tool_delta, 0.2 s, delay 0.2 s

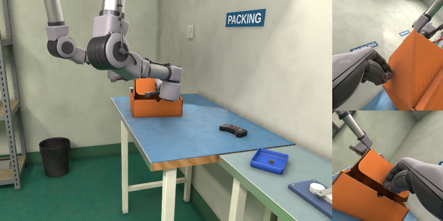R -27 260 1169, -12 67 73, -10 -74 67, 0, tips 14 45 124, 21 53 125, 5 50 124, -12 43 57, -28 40 52. L -69 251 1289, 72 62 -31, -57 78 26, 0, tips 15 -44 122, 21 -54 126, 5 -51 125, -12 -41 60, -27 -39 54. Base. Camera 377, 1 28 96, 100 -4 0

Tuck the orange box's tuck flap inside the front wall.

R499501503503499501500t503514494i499493497m500494496r500500498l500501498 L535478487501500500500t500498500i500503500m500500500r500500499l500500499 B500500500
